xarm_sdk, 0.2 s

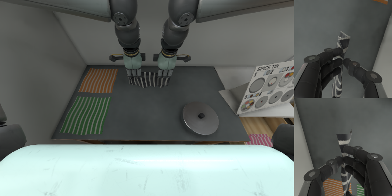R 515 -78 1002, 26 0 -96, -96 -1 -26, 0, tips 0 -9 144, 23 10 147, 0 8 145, -23 10 147. L 519 66 999, 25 0 -97, 97 1 25, 0, tips 0 9 145, 23 -10 147, 0 -8 145, -23 -10 147. Base. Head 0 58. Camera 128 6 1372, 52 0 -85, 0 -100 0
right.set_servo_cartesian([515.2, -78.2, 1002.2, -164.7, -0.2, -89.2])
right.set_gripper_position(0)
right.move_thumb(0.0, -8.8, 144.4)
right.move_index(23.0, 10.3, 146.5)
right.move_middle(0.0, 8.2, 145.1)
right.move_ring(-23.0, 9.8, 146.7)
left.set_servo_cartesian([519.0, 65.7, 998.9, 165.8, 0.0, 90.8])
left.set_gripper_position(0)
left.move_thumb(0.0, 9.1, 144.8)
left.move_index(23.0, -9.6, 146.9)
left.move_middle(0.0, -8.0, 145.4)
left.move_ring(-23.0, -9.6, 146.9)
base.move(0.0, 0.0, 0.0)
head.move(0.0, 58.0)

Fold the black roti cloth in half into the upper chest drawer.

right.set_servo_cartesian([512.7, -82.2, 1003.4, -164.5, 0.1, -89.2])
right.move_thumb(0.0, -4.9, 142.9)
right.move_index(23.0, 10.0, 146.4)
right.move_middle(0.0, 2.1, 142.8)
right.move_ring(-23.0, 9.5, 146.6)
left.set_servo_cartesian([516.8, 61.3, 1000.0, 165.6, -0.3, 90.8])
left.move_thumb(0.0, 5.9, 143.6)
left.move_index(23.0, -9.7, 146.9)
left.move_middle(0.0, -2.4, 143.1)
left.move_ring(-23.0, -9.5, 146.9)
base.move(-24.5, -36.4, 0.2)
head.move(0.1, 58.0)
